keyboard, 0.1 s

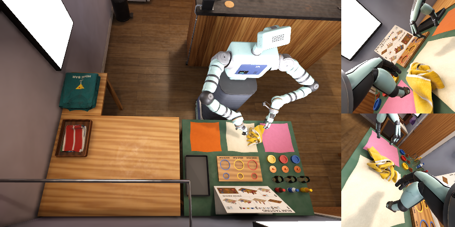R 609 1377 408, 0 100 1, 84 0 -54, 44, tips 12 11 104, 18 67 105, 3 68 105. L 812 1365 459, -6 95 -30, 28 30 91, 41, tips 13 -12 105, 18 -66 106, 3 -66 106. Base. Camera 1495, 4 93 37, 100 -4 0

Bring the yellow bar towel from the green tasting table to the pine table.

L> a3 f2 w5 k2 q3 j1 x1
